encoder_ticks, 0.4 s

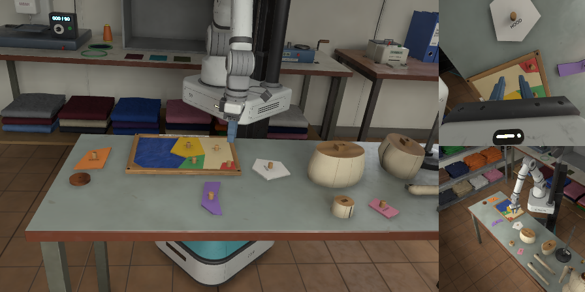R joints -52 26 132 -2 22 -70, 299 297 826, 1 -1 -100, 84 54 0, 30. Torso joints 467. Base. Camera 1059 948 1294, -66 -60 -45, -70 71 7
1462,2346,3552,2028,2295,1256,30,467,0,0,2048

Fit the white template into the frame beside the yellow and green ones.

1319,2384,3435,2049,2372,1658,30,467,0,0,2048
